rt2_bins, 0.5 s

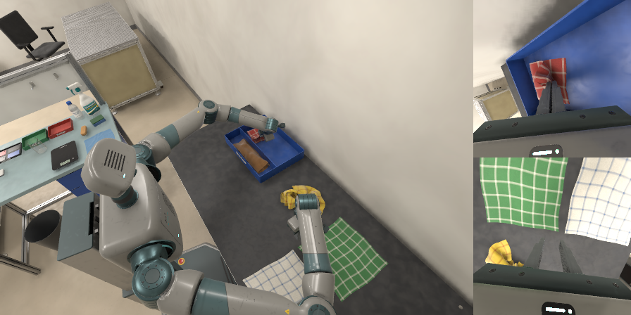R 593 -163 111, 0 0 -100, -98 -18 0, 38. L 707 519 37, 1 59 -81, -1 -81 -59, 2. Base. Camera 320 -497 1150, 12 63 -77, 93 -35 -13

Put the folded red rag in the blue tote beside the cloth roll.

0 128 128 128 128 128 128 179 127 127 127 130 128 128 255 128 128 128
